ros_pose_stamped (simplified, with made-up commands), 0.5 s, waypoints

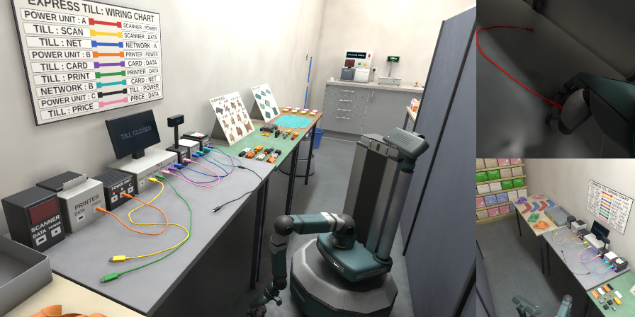R 512 -7 -4, 10 23 -97, 92 -39 0, 3, tips 18 33 106, 19 57 108, 6 44 74. Base. Camera 1057 1011 1343, -34 -87 -36, -94 34 5
pose: {position: {x: 0.5117, y: -0.0072, z: -0.0042}, orientation: {x: -0.826, y: -0.549, z: -0.106, w: 0.069}}
gripper: {position: 0.0027}
thumb: {thumb_x: 0.0175, thumb_y: 0.0328, thumb_z: 0.1062}
index: {index_x: 0.0187, index_y: 0.0574, index_z: 0.1081}
middle: {middle_x: 0.0064, middle_y: 0.0437, middle_z: 0.0743}
base: {forward: 0.0000, left: 0.0000, turn_left: 0.000}

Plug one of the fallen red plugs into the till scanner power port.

pose: {position: {x: 0.5113, y: -0.0070, z: -0.0051}, orientation: {x: -0.826, y: -0.549, z: -0.106, w: 0.069}}
gripper: {position: 0.0000}
thumb: {thumb_x: 0.0185, thumb_y: 0.0373, thumb_z: 0.1039}
index: {index_x: 0.0199, index_y: 0.0524, index_z: 0.1049}
middle: {middle_x: 0.0064, middle_y: 0.0437, middle_z: 0.0703}
base: {forward: 0.0000, left: 0.0000, turn_left: 0.001}
